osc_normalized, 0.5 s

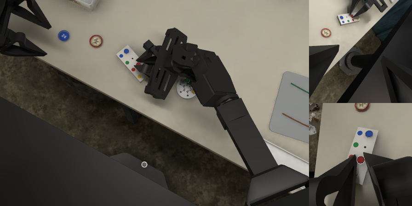R 394 78 25, -11 63 -77, 99 15 -1, 12. L 310 239 179, 5 -65 -76, -81 -47 35, 66. Camera 183 -75 852, 17 10 -98, 48 -88 0

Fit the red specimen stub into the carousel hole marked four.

[-0.003, -0.260, 0.175, 0.027, -0.033, 0.049, 0.70, 0.000, 0.000, 0.000, 0.000, 0.000, 0.000, -1.00]
